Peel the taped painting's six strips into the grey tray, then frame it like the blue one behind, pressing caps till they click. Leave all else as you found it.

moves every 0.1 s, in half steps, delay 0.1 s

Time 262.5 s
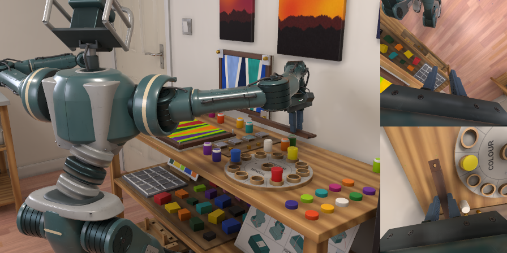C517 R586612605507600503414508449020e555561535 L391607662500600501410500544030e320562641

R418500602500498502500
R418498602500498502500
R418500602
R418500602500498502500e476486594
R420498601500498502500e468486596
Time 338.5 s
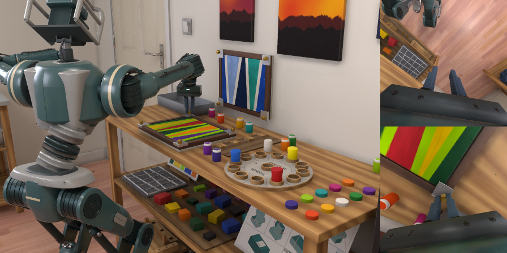C517 R495626719500600500402500522015e498560645 L358607714500600500410500543030e286561692

R500500500500500500510
R500500500500500500506
hold
hold
hold
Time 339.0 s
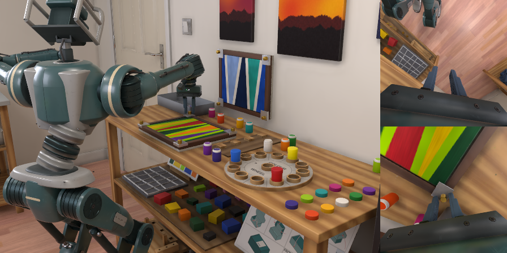C517 R495626719500600500402500522025e498560645 L358607714500600500410500543030e286561692

hold
hold
R500494500
R500486500
R500484498
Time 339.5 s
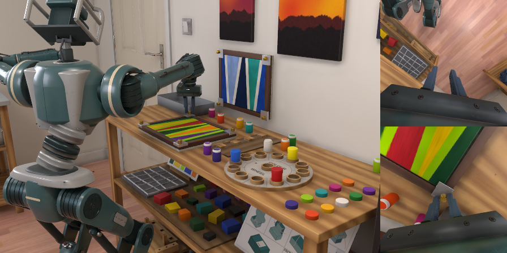C517 R495624719500600500402500522021e498559645 L358607714500600500410500543030e286561692

R500486498
R500492500
R500496500
hold
R502500500500500500479
hold
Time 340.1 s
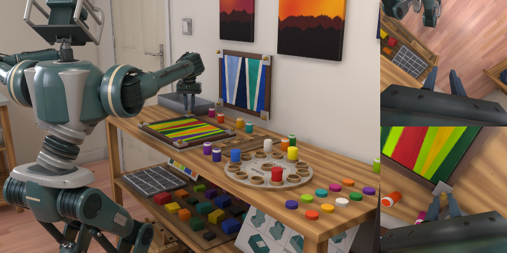C517 R495622719500600500402500522021e498559644 L358607714500600500410500543030e286561692

R500500500
hold
hold
hold
R500502500
R500508500
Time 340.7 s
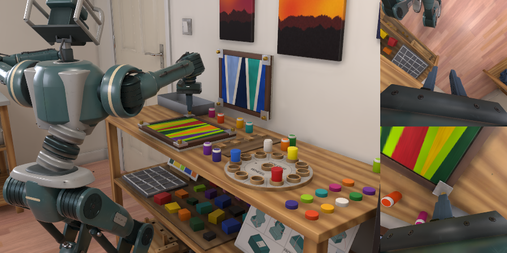C517 R495622719500600500402500522000e498559644 L358607714500600500410500543030e286561692

R500516500
R500522500
R500532500
R500540500
R500546500
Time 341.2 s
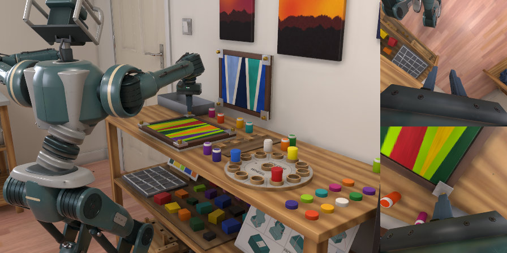C517 R495623719500600501402500522000e499560644 L357607713500600501410500543030e286561692

R500546500
hold
hold
R500522500e500502498
R500498500e498488498
R500484500
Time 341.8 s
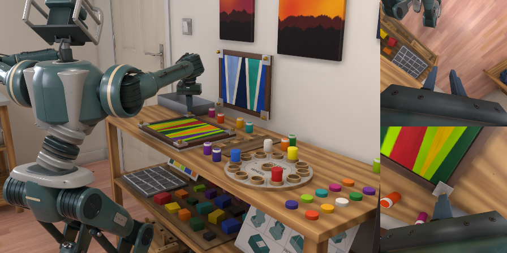C517 R495623719500600500402500522000e498559645 L357608714500600501410500543030e286562692

R498470498502500500522
R494450491
R491438477500500500540
R486430460500500500533
R479428445500500500532e527452450
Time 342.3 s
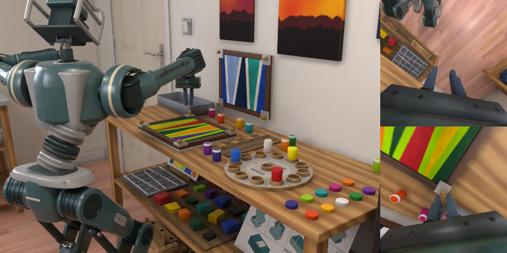C517 R494614716500600500402500522018e500554641 L358607714500600500410500543030e286562692

R476432439e524452446
R478440441
R483456454
R488472470
R493488485
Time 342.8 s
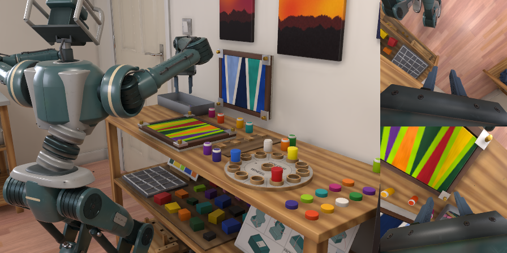C517 R488597702501600501402500522050e506543628 L358607714500600500410500543030e286561692

R499496496
hold
hold
hold
hold
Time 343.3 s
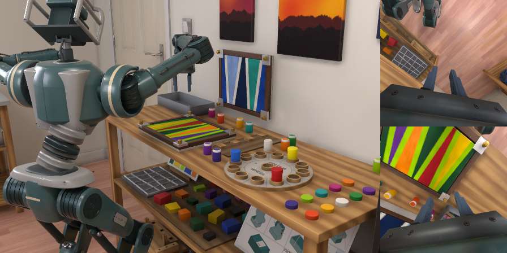C517 R488595700500600500402500522050e506542627 L358607714500600500410500543030e286561692

hold
hold
hold
hold
hold
